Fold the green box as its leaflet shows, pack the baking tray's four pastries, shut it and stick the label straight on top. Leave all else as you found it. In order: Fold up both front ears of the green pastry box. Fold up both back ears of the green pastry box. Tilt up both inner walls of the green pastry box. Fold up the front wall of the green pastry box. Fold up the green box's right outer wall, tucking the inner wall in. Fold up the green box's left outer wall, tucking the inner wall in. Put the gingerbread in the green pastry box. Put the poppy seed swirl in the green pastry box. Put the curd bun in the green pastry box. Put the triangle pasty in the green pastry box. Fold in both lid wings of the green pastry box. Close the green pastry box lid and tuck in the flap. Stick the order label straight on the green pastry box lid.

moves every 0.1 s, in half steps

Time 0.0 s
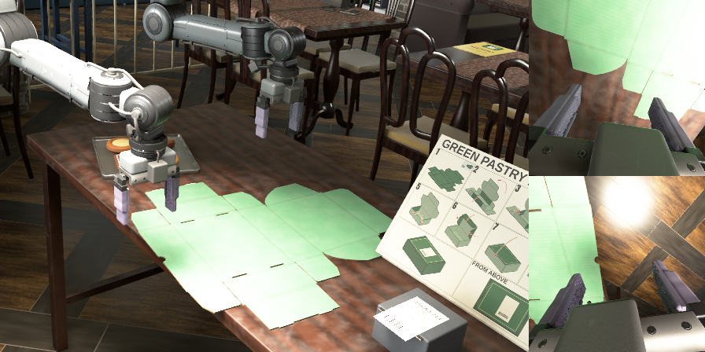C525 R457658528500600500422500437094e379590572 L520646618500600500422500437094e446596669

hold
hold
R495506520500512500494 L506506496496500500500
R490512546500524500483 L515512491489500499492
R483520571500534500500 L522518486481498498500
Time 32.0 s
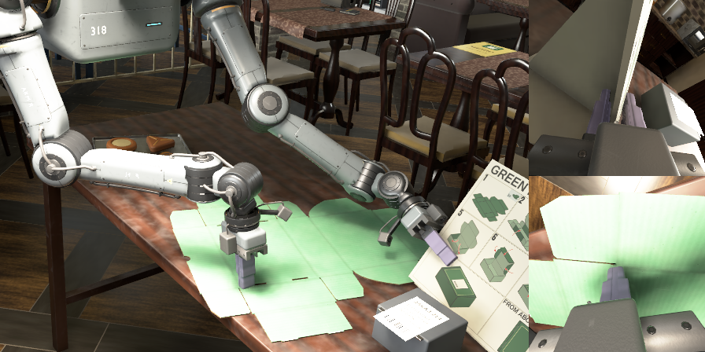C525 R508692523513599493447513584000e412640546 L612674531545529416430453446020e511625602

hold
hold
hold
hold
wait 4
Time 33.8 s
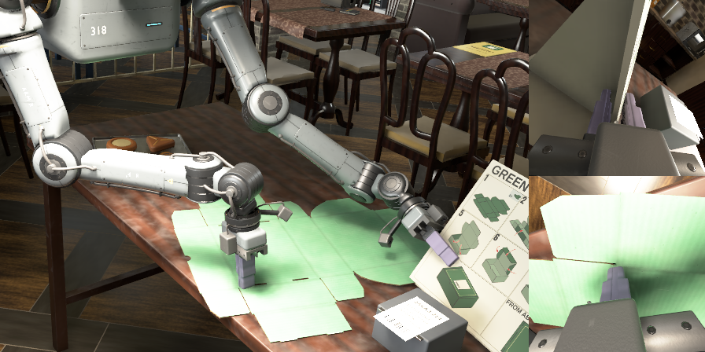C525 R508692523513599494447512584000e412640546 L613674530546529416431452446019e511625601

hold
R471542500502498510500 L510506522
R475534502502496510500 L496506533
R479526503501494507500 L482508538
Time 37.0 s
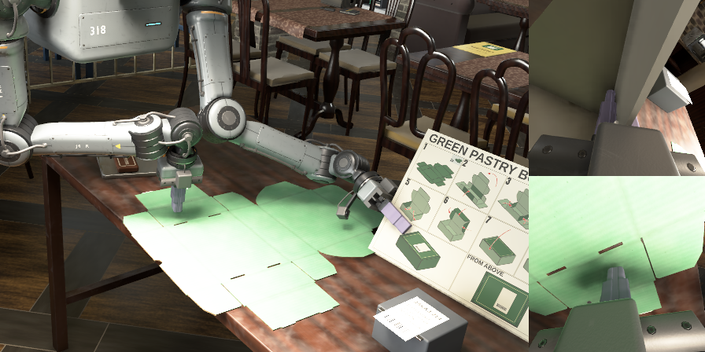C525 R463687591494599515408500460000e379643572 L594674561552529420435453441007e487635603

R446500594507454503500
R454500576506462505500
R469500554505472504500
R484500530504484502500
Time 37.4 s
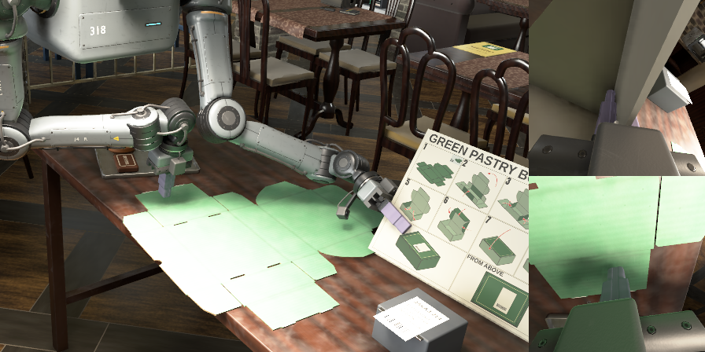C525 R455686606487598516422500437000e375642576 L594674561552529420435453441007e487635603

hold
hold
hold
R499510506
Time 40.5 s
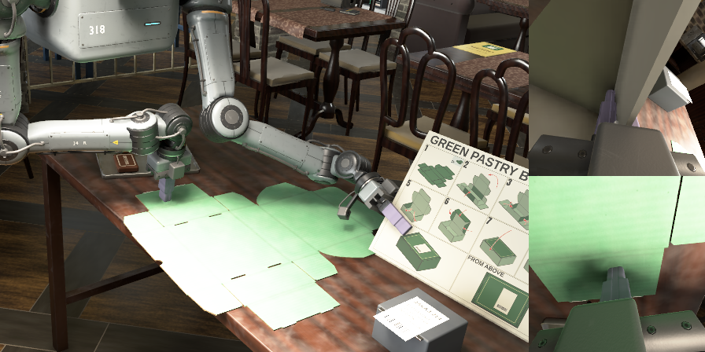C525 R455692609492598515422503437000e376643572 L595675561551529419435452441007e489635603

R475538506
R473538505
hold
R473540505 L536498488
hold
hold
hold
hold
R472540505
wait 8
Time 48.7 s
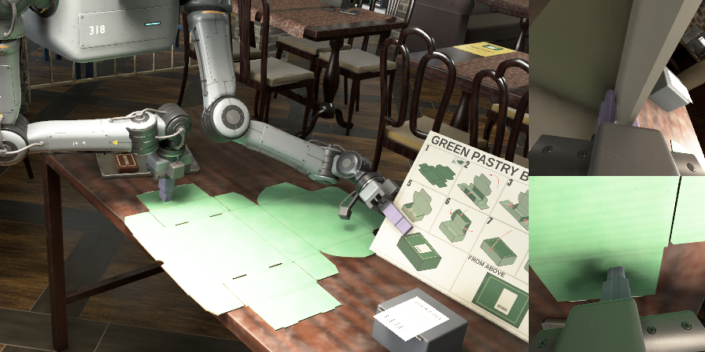C525 R455692609492598516422504437000e375643571 L595675561551530419435452441007e489635603

L534496487
hold
R469544506 L536496488
hold
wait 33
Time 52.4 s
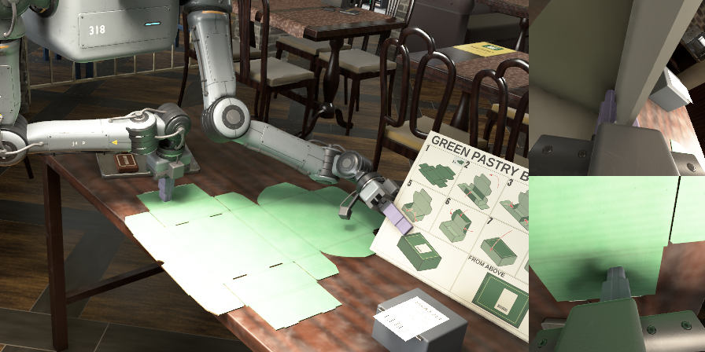C525 R455692609493599515422504437000e375643571 L595675561551530419435452442007e490635604

hold
hold
hold
hold
hold
hold
hold
hold
hold
hold
hold
hold
hold
hold
hold
hold
hold
hold
hold
hold
hold
hold
hold
hold
hold
hold
hold
hold
hold
hold
hold
hold
hold
hold
L536496488
hold
L537496486
hold
hold
hold
hold
R470544504
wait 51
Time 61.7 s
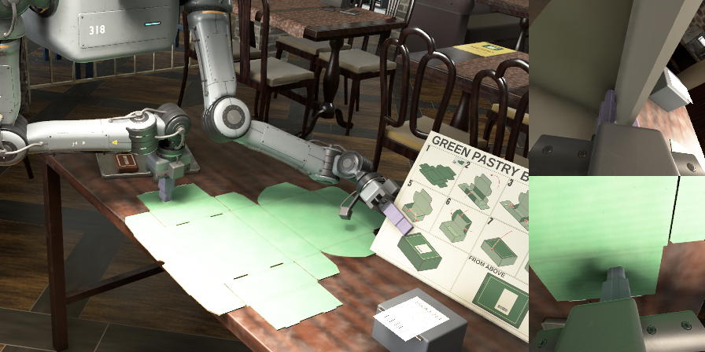C525 R455692609493599516422504437000e375643571 L596675561550530419435452442007e490635604

hold
hold
hold
hold
hold
hold
hold
hold
hold
hold
hold
hold
hold
L537496486
hold
R468546503 L539496487
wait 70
L539496487
hold
hold
hold
hold
hold
hold
hold
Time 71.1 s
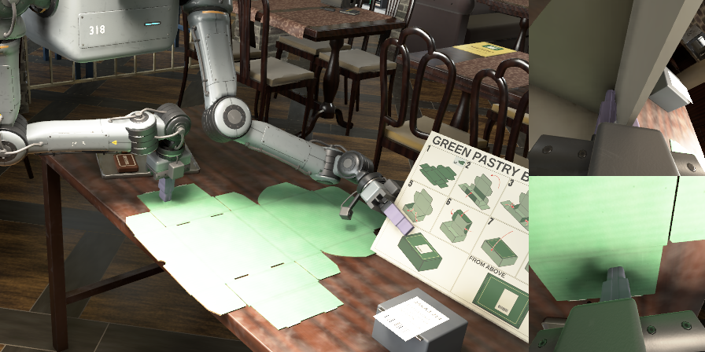C525 R455692609493599516422505437000e375643571 L596675561550530419434452442007e490635604

hold
hold
hold
hold
hold
hold
hold
L539496487
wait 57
L539496487
hold
hold
hold
hold
hold
hold
hold
hold
hold
hold
hold
hold
hold
hold
hold
hold
hold
hold
hold
hold
hold
hold
hold
hold
hold
hold
hold
L539496487
hold
hold
hold
hold
hold
hold
hold
hold
hold
hold
hold
hold
hold
hold
hold
hold
hold
hold
hold
hold
hold
hold
hold
hold
hold
hold
hold
hold
hold
hold
hold
hold
hold
hold
hold
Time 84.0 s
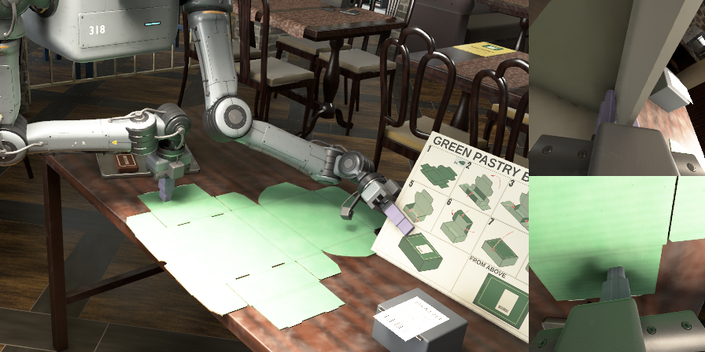C525 R455692609493599516422505437000e375643571 L596675560550529419434452442007e491635604

hold
hold
hold
hold
hold
hold
hold
hold
hold
hold
L539496487
hold
L541496488
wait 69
L539496487
hold
hold
hold
L542496486
hold
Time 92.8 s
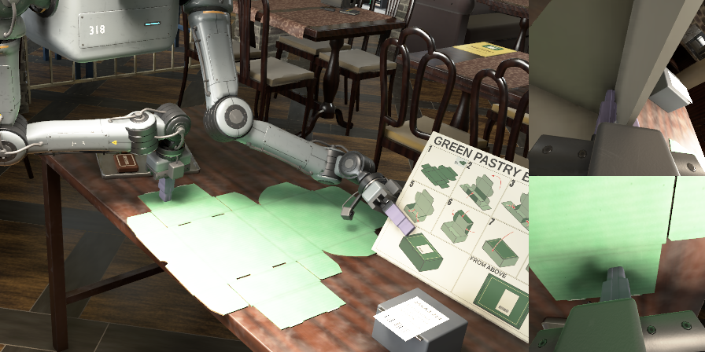C525 R455692610493599516422505437000e375643571 L597675560550529418434452442007e491635604

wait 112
L539496487
hold
hold
hold
hold
hold
hold
hold
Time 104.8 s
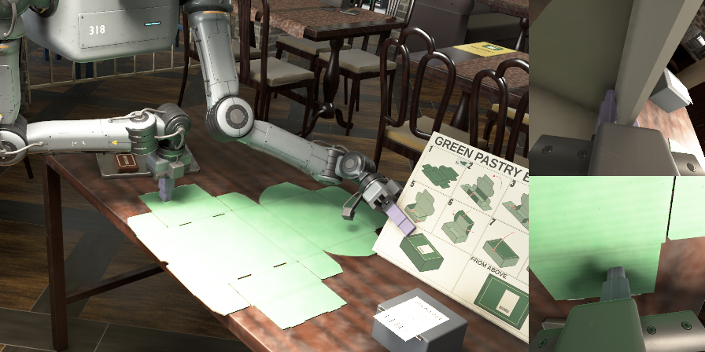C525 R455692609493599516422505437000e375643571 L597675560550529418434452442007e492635604

hold
hold
hold
hold
hold
hold
hold
hold
hold
hold
hold
hold
hold
hold
hold
hold
hold
hold
hold
hold
hold
L541496488
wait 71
L541496488
hold
hold
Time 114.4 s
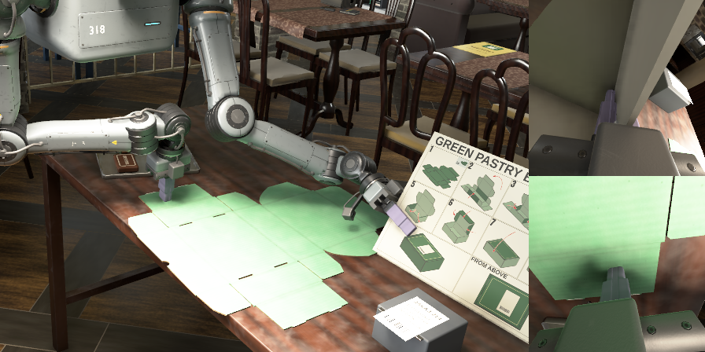C525 R455692610493599516422505437000e375643571 L597675560550529418434452443007e492635605

hold
L542496486
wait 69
L541496488
hold
hold
hold
hold
hold
hold
hold
hold
hold
hold
hold
hold
hold
hold
hold
hold
L541496488
hold
hold
hold
hold
hold
hold
hold
hold
hold
hold
hold
hold
hold
hold
hold
hold
hold
hold
hold
hold
hold
hold
L541496488
hold
hold
hold
hold
hold
hold
hold
hold
hold
hold
hold
hold
hold
hold
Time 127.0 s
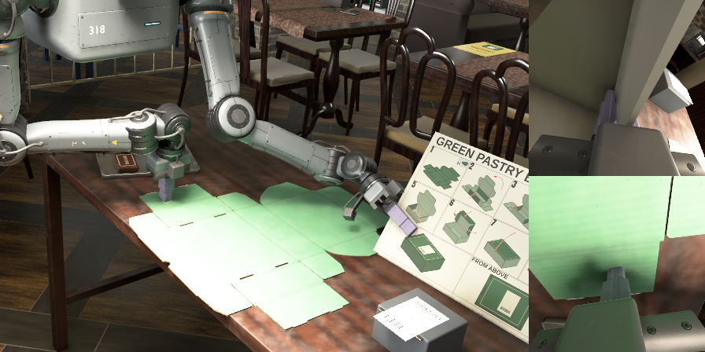C525 R455692610493599516422505437000e375643571 L598675560550529418434452443007e493634605

hold
hold
hold
hold
hold
hold
hold
hold
hold
hold
hold
hold
hold
hold
hold
hold
hold
hold
L541496488
hold
hold
L543496489
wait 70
L541496488
hold
hold
L543496489
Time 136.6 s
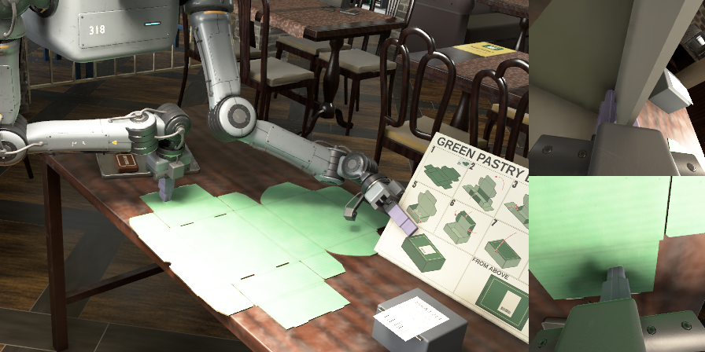C525 R455692610493599516422505437000e375643571 L598675560549529418434452443007e493634605

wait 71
L541496488
hold
L543496489
hold
hold
hold
hold
hold
hold
hold
hold
hold
hold
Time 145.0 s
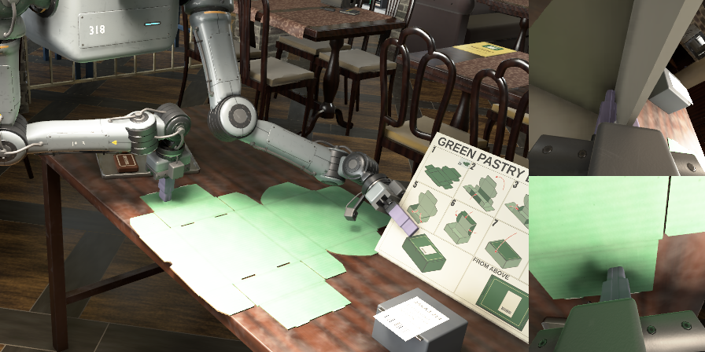C525 R455692610493599516422505437000e375643571 L598675560549529418433452443007e493634605

hold
hold
hold
hold
hold
hold
hold
hold
hold
hold
hold
hold
hold
hold
hold
hold
hold
hold
hold
hold
hold
hold
hold
hold
hold
hold
hold
hold
hold
hold
hold
hold
hold
hold
hold
hold
hold
hold
hold
hold
hold
hold
hold
hold
hold
hold
hold
hold
hold
hold
hold
hold
hold
hold
hold
hold
hold
hold
hold
hold
L541496488
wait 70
L543496489
hold
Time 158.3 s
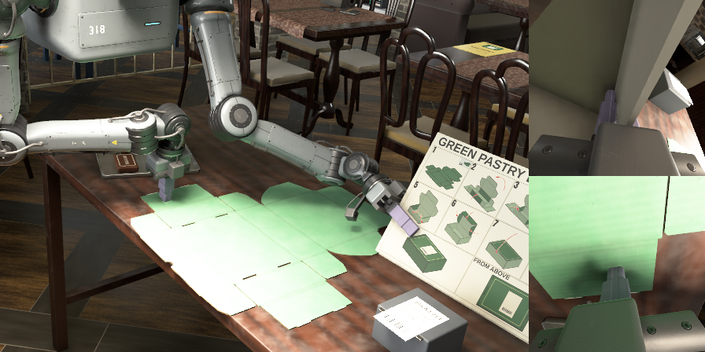C525 R455692610493599516422505437000e375643571 L599675560549529418433452443007e494634605

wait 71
L543496489
hold
hold
hold
hold
hold
hold
hold
hold
hold
hold
hold
hold
hold
hold
hold
hold
hold
hold
hold
hold
hold
hold
hold
hold
hold
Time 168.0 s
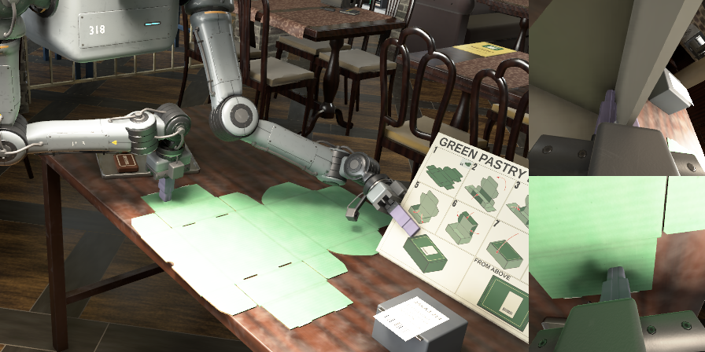C525 R455692610493599516422505437000e375643571 L599675560549529418433452443007e494634605

hold
hold
hold
hold
hold
hold
hold
hold
hold
hold
hold
hold
hold
hold
hold
hold
hold
hold
hold
hold
hold
hold
hold
hold
hold
hold
hold
hold
hold
hold
hold
hold
hold
hold
hold
hold
hold
hold
hold
hold
hold
hold
hold
hold
hold
hold
hold
L543496489
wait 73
L543496489
hold
hold
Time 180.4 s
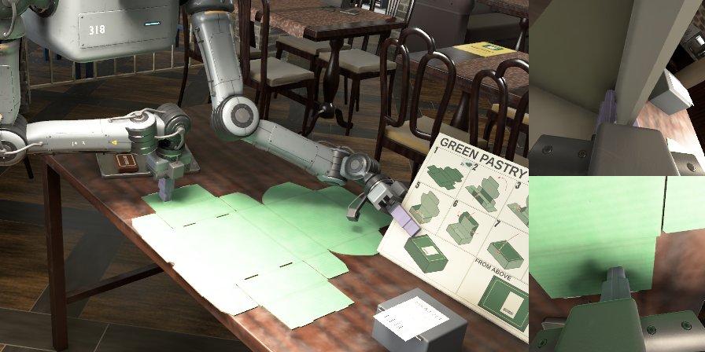C525 R455692610493599516422505437000e375643571 L600675559549529418433452443007e495634606

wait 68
L542496491
hold
hold
hold
hold
hold
hold
hold
hold
hold
hold
hold
hold
hold
hold
hold
hold
hold
L542496491
hold
hold
hold
hold
hold
hold
hold
hold
hold
hold
hold
hold
hold
hold
hold
hold
hold
hold
hold
hold
hold
hold
hold
hold
hold
hold
hold
hold
hold
hold
hold
hold
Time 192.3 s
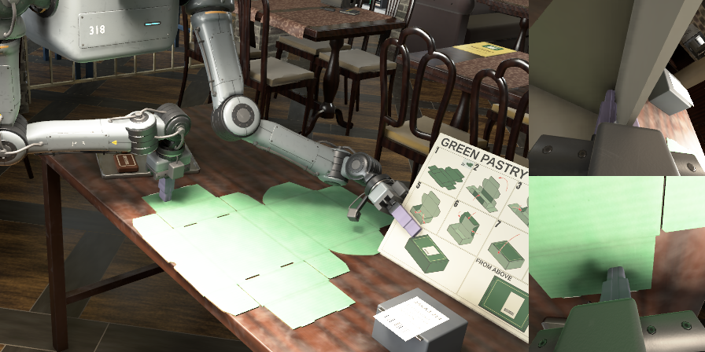C525 R455692610493599516422505437000e375643571 L600675559549529418433452444007e495634606

hold
hold
hold
hold
hold
hold
hold
hold
hold
hold
hold
hold
hold
hold
hold
hold
hold
hold
hold
hold
hold
L542496491
hold
hold
L543496489
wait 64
L542496491
hold
hold
hold
hold
hold
hold
hold
L543496489
hold
hold
hold
hold
hold
hold
hold
hold
hold
hold
hold
hold
hold
hold
hold
hold
hold
hold
hold
hold
hold
hold
hold
hold
hold
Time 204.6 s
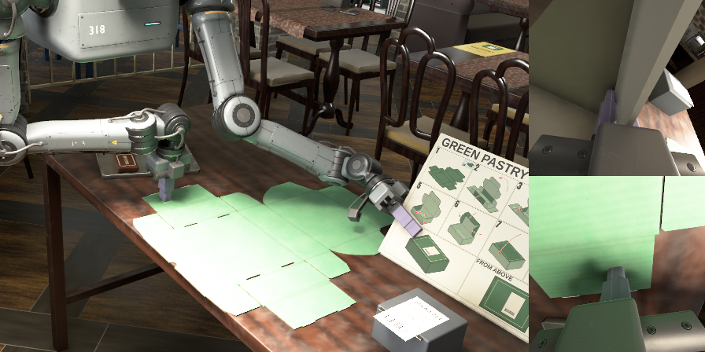C525 R455692610493599516422505437000e375643571 L600675559549529418433452444007e496634606

hold
hold
hold
hold
hold
hold
hold
hold
hold
hold
hold
hold
hold
hold
hold
hold
hold
hold
hold
hold
hold
hold
hold
hold
hold
hold
L542496491
hold
hold
hold
hold
hold
hold
hold
hold
hold
hold
hold
hold
hold
hold
hold
hold
hold
hold
hold
L544496491
hold
hold
L544496490
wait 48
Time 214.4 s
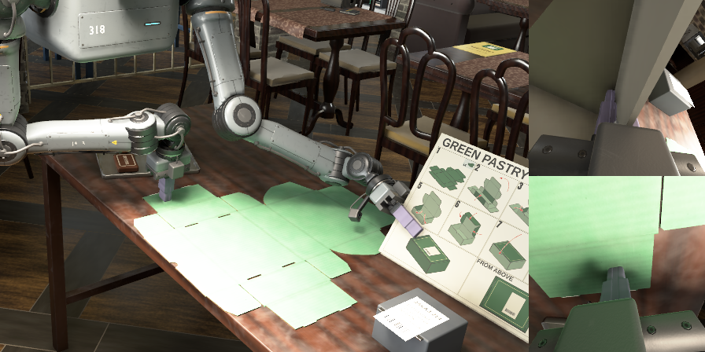C525 R455692610493599516422505437000e375643571 L601675559549529417433452444007e496634606

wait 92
L542496491
hold
hold
hold
L544496491
hold
hold
hold
hold
hold
hold
hold
hold
hold
hold
hold
hold
hold
hold
hold
hold
hold
hold
hold
hold
hold
hold
hold
hold
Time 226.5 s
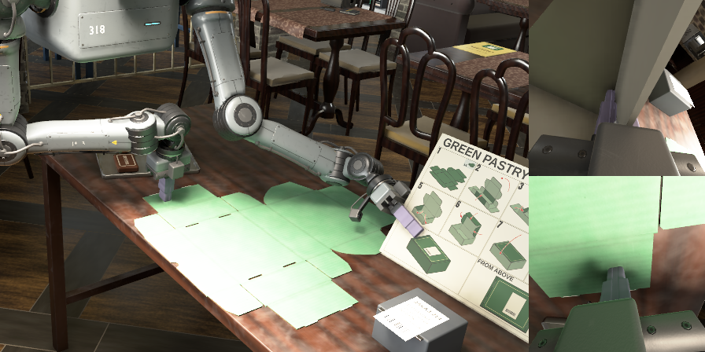C525 R455692610493599516422505437000e375643571 L601675559549529417433452444007e496634606

hold
hold
hold
hold
hold
hold
hold
hold
hold
hold
hold
hold
hold
hold
hold
hold
hold
hold
hold
hold
hold
hold
hold
hold
hold
hold
hold
hold
hold
hold
hold
hold
hold
hold
hold
hold
hold
hold
hold
hold
hold
hold
hold
hold
hold
L543496489
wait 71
L543496489
hold
hold
hold
L544496490
hold
hold
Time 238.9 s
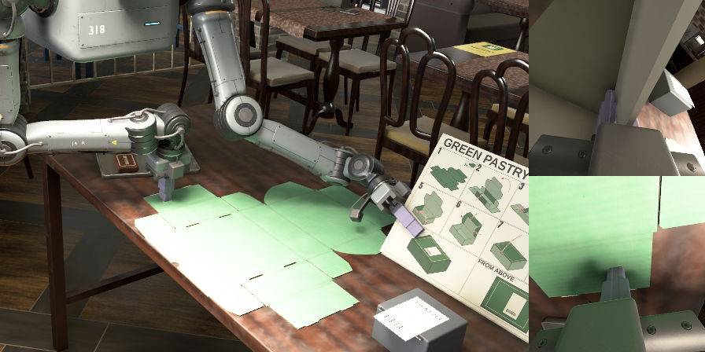C525 R455692610493599516422505437000e375643571 L601675559548529417433452444007e497634606

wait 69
L543496489
hold
hold
hold
hold
hold
hold
hold
hold
hold
hold
hold
hold
hold
hold
hold
hold
hold
hold
hold
hold
hold
hold
hold
hold
hold
hold
hold
hold
hold
hold
hold
hold
hold
hold
L543496489
hold
hold
hold
hold
hold
hold
hold
hold
hold
hold
hold
hold
hold
hold
hold
hold
hold
hold
hold
hold
hold
hold
hold
hold
hold
hold
hold
hold
hold
hold
hold
hold
hold
hold
hold
hold
hold
hold
hold
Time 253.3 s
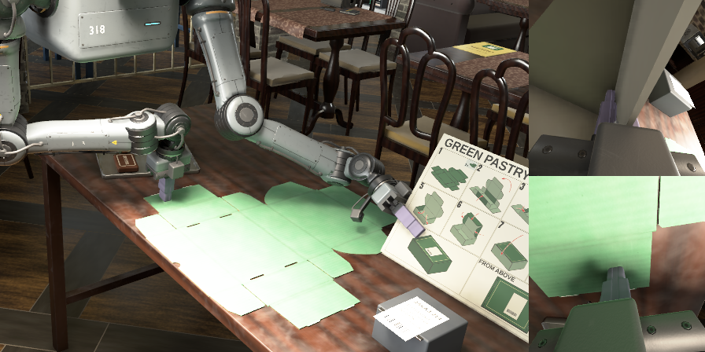C525 R455692610493599516422505437000e375643571 L602675559548528417433452444007e497634606

L543496489
hold
hold
hold
hold
hold
hold
hold
hold
hold
hold
hold
hold
hold
hold
hold
hold
hold
hold
hold
hold
hold
hold
hold
hold
hold
hold
hold
hold
hold
hold
hold
hold
hold
hold
hold
L544496490
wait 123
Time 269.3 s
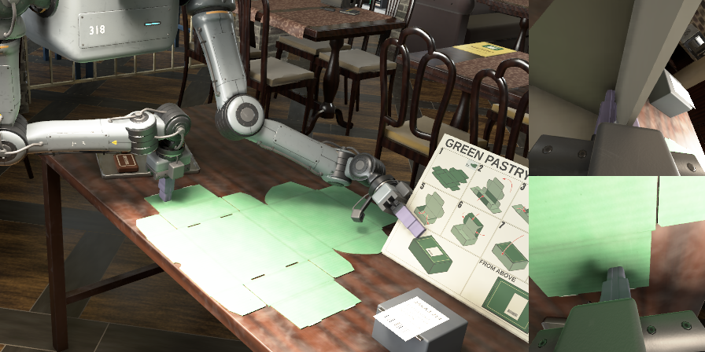C525 R455692610493599516422505437000e375643571 L602675559548528417433452444007e498634607

hold
hold
hold
hold
hold
hold
hold
hold
hold
hold
hold
hold
hold
hold
hold
hold
hold
hold
hold
hold
L544496491
hold
hold
hold
hold
L544496490
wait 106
L544496491
hold
hold
hold
hold
hold
hold
hold
hold
hold
hold
hold
hold
hold
hold
hold
hold
hold
hold
hold
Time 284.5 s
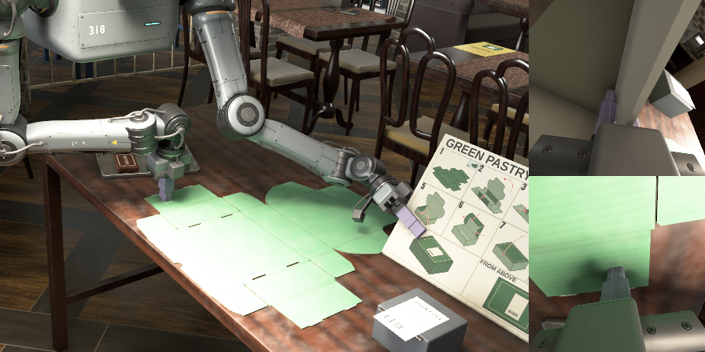C525 R455692610493599516422505437000e375643571 L602675559548528417433452444007e498634607

hold
hold
hold
hold
hold
hold
hold
hold
hold
hold
hold
hold
hold
hold
hold
hold
hold
hold
L544496491
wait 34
L544496491
hold
hold
hold
hold
hold
hold
hold
hold
hold
hold
hold
hold
hold
hold
hold
hold
hold
hold
hold
hold
hold
hold
hold
hold
hold
hold
hold
L544496491
hold
hold
hold
hold
hold
hold
hold
hold
hold
hold
hold
hold
hold
hold
hold
hold
hold
hold
hold
hold
hold
hold
L544496491
hold
hold
hold
hold
hold
hold
hold
hold
hold
hold
hold
hold
hold
hold
hold
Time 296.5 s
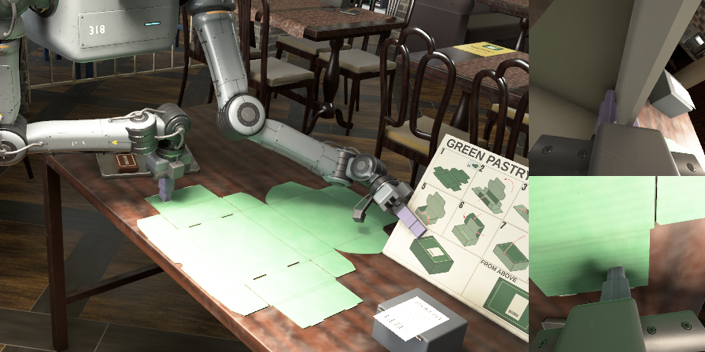C525 R455692610493599516422505437000e375643571 L603675559548528417433452444008e498634607

hold
hold
hold
hold
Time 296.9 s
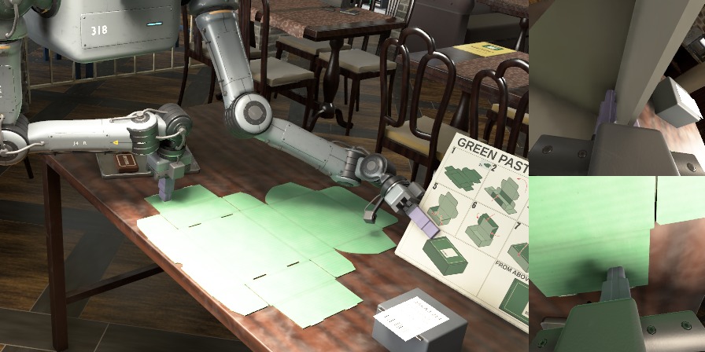C525 R455692610491598516422503437000e374642572 L609674557551528419433454442007e501633607

L494506504
hold
hold
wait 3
L491508505
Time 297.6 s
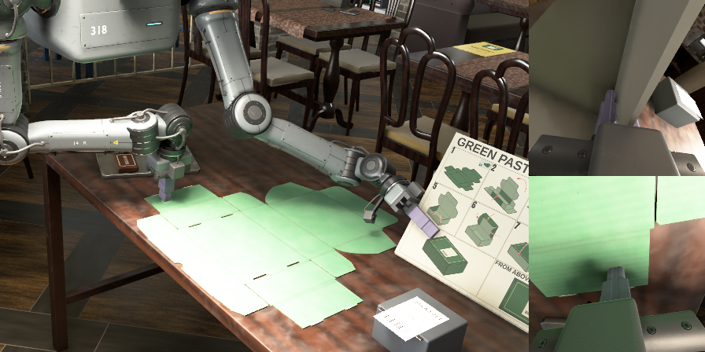C525 R455692610491598516422503437000e374642572 L609673557551528419433454442007e501633607

L489510506
L489512506
hold
hold
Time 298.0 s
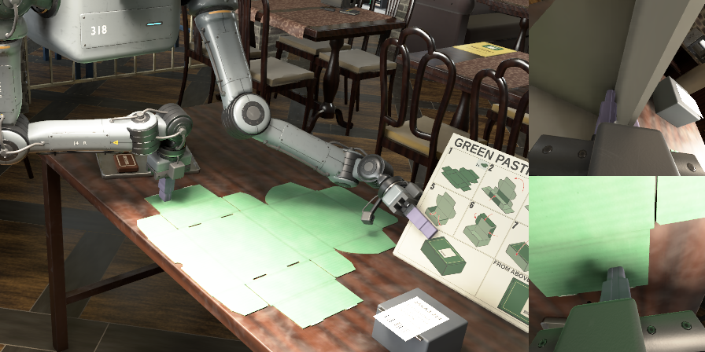C525 R455692610491598516422503437000e374642572 L608674558552528419433454442007e500633607

hold
R469540506 L490506502
R469534510 L488506501505502503500
R467528514 L484508501
R466522517 L480508500505504503500
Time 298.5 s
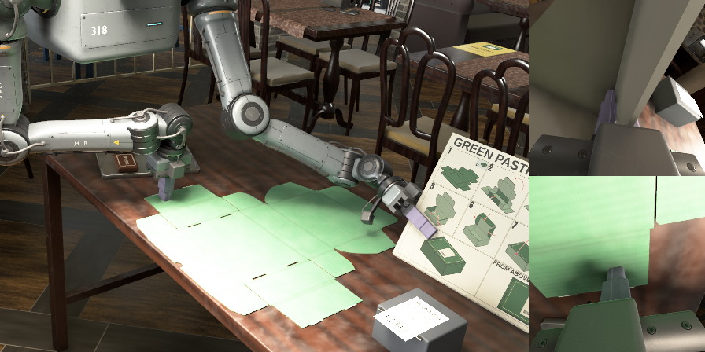C525 R454692610490598515422502437000e374643572 L608674557552528419433454441007e499633606

R463520518 L478508499505506504500
R463522518 L478506499505508504500
R464522516 L479504497505508503500
R462522516 L478506496505508503500
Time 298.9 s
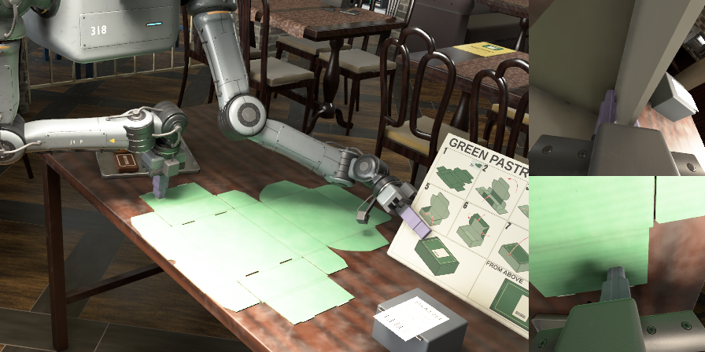C525 R450692613489598515422501437000e372642572 L604674557549528418431454443007e498634606

R463522514 L475506497505508504500
R466522513 L475506497505508504500e498500495
R468522512 L478506496505508503500e498500495
R469522510 L479506497e496502498
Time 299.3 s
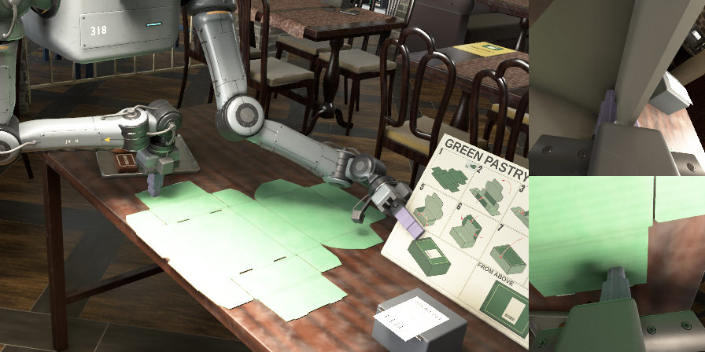C525 R447692614489598516422502437000e370642570 L600674555546528416429454447007e496634606

L487506500505504503500
L492508503
hold
hold
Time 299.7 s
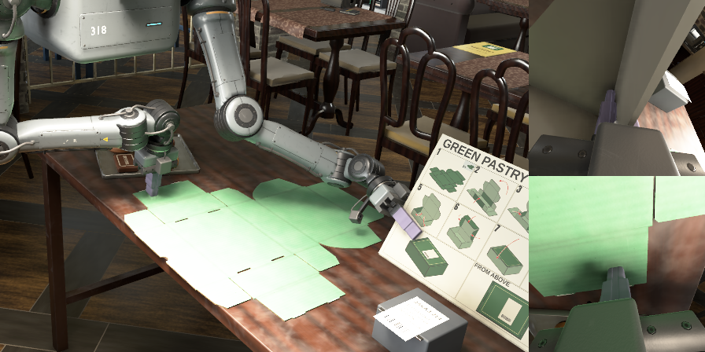C525 R446692615489598516422502437000e369642570 L599674555545528415429454447007e496634606

hold
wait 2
L496504500
hold
hold
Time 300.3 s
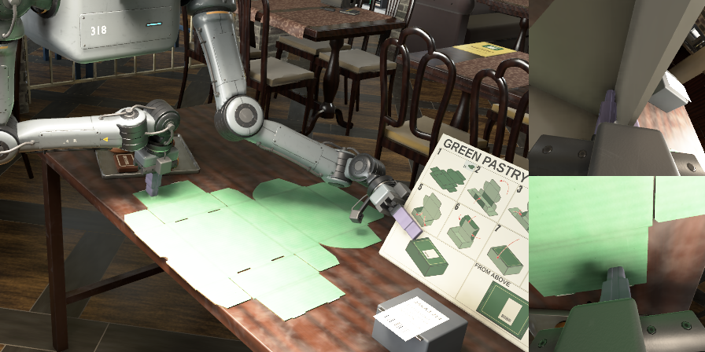C525 R446692615489598516422502437000e369642570 L599674555545528415429454447007e496634606

hold
R487502505 L495506502505502504532
R491484505
R503468503
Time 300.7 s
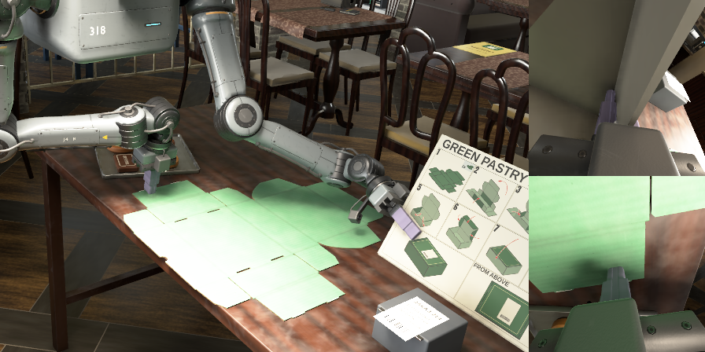C525 R445689615487598516422500437000e369642572 L599674555545528415429453447007e496634606

R511462501 L497502501
R509476500 L494496513
L487492529
L477488545
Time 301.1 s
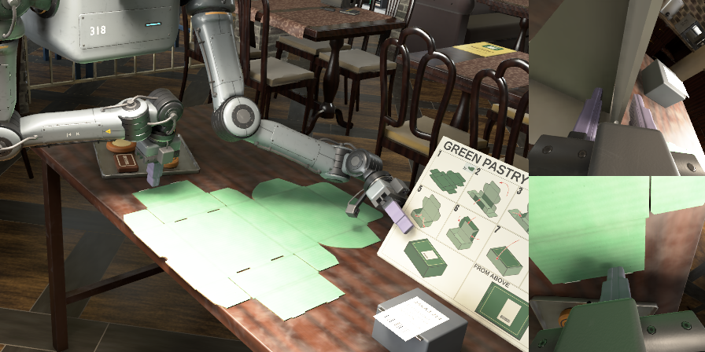C525 R446685615487598516422500437000e370642574 L596673560544530415429454447039e495635606

L470482555
L471480557e477520536
R500500500 L473482554e474526552
L476484546e477522549
